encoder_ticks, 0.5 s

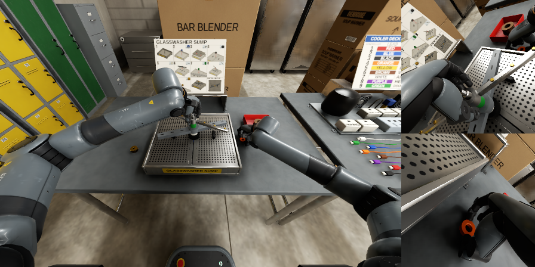R joints 32 56 -45 101 38 -55 42, 633 -237 -1, 1 0 -100, 99 15 1, 14, tips 17 25 107, 26 67 109, 6 44 64, -13 41 57. L joints 61 50 -51 114 54 -76 45, 591 35 189, 1 0 -100, -89 45 -1, 43, tips 17 -17 123, 26 -77 125, 6 -76 125, -13 -40 66. Torso joints 597. Base. Head 0 45. Camera 131 0 554, 71 0 -71, 0 -100 0
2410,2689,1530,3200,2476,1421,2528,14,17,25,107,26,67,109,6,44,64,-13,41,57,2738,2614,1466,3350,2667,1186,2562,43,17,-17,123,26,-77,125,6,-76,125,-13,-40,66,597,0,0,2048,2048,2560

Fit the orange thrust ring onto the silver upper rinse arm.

2463,2749,1568,3271,2570,1346,2513,0,19,34,105,25,55,104,6,45,64,-13,42,57,2786,2648,1539,3357,2759,1123,2537,43,17,-16,123,27,-78,125,6,-77,125,-13,-40,67,597,0,0,2048,2050,2559
